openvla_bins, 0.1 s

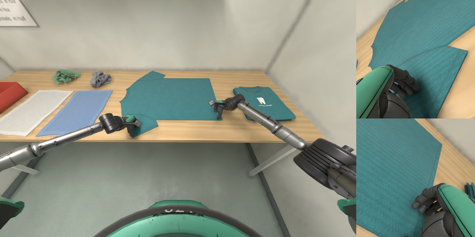R 249 -29 761, 0 65 76, 1 -76 65, 50, tips 15 14 124, 21 79 125, 4 79 125, -12 80 122, -27 82 109. L -249 65 675, 1 65 76, 0 76 -65, 50, tips 15 -15 124, 21 -79 126, 4 -79 125, -12 -80 122, -27 -82 109. Base. Head 0 46. Camera 1370, 0 -66 -75

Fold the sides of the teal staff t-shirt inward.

128 128 128 128 128 128 136 128 128 129 128 128 128 128 128 128 128 128 128 128 128 128 128 128 128 128 128 128 131 128 128 128 128 128 128 128 128 128 128 128 128 128 128 128 128 128 128 128 128
